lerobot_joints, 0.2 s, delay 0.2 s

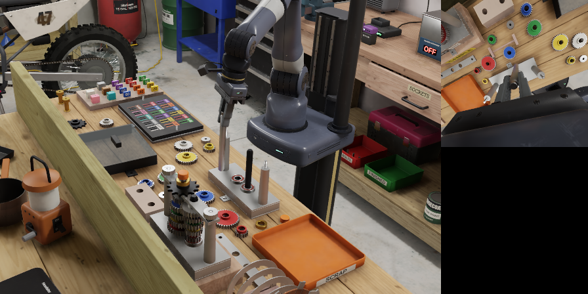R joints -22 22 79 -7 71 44, 500 152 241, 17 -6 -98, -34 -94 0, 18. Torso joints 514. Base. Camera 1472 1212 959, -59 -65 -49, -75 66 3
{"j1.pos": -22.3, "j2.pos": 22.4, "j3.pos": 79.0, "j4.pos": -7.2, "j5.pos": 71.2, "j6.pos": 44.0, "grip.pos": 16, "t1.pos": 514.4, "forward.pos": 0.0, "left.pos": 0.0, "turn_left.pos": 0.0}

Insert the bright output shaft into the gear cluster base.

{"j1.pos": -28.1, "j2.pos": 18.8, "j3.pos": 88.1, "j4.pos": -8.8, "j5.pos": 67.5, "j6.pos": 56.4, "grip.pos": 0, "t1.pos": 514.5, "forward.pos": 0.0, "left.pos": 0.0, "turn_left.pos": 0.0}
